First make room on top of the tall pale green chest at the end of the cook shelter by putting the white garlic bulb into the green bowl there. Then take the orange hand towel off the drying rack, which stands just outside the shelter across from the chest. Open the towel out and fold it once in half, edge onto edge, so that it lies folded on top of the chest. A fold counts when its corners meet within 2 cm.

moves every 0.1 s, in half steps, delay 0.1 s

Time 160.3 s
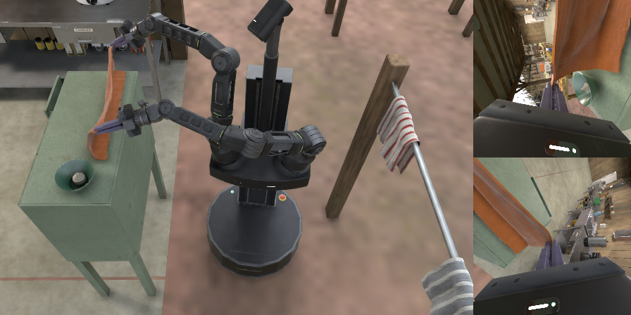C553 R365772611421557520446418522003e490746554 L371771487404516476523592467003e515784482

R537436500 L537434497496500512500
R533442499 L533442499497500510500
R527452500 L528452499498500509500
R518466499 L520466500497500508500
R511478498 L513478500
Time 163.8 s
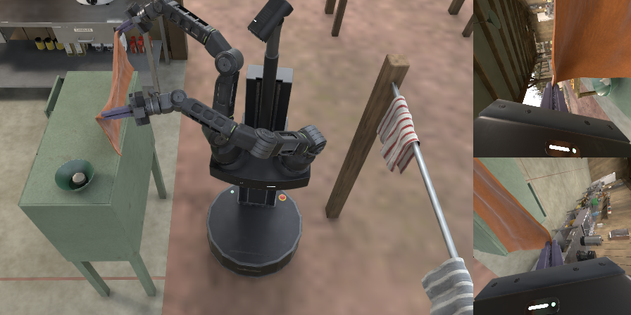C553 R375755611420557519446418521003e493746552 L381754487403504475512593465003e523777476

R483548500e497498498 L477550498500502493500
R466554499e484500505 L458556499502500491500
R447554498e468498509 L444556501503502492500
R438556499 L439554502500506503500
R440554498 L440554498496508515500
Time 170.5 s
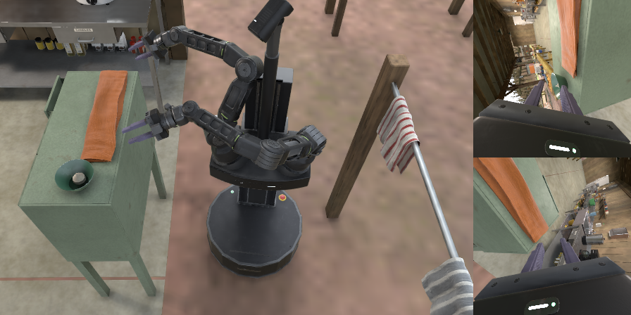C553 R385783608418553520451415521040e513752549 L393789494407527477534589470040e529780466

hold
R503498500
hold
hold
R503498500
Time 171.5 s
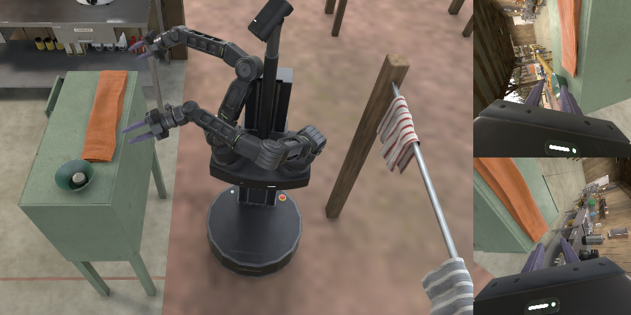C553 R385783609417553520451415521040e513752549 L394789494407527477534589470040e529780466

done
